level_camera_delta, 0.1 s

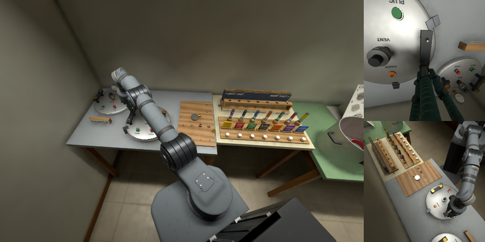R -349 724 687, -10 99 14, -76 1 -64, 27. Base. Head -28 51. Camera 834, 0 78 63, 100 0 0

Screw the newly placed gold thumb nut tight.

R500500499500499501515 B500500500
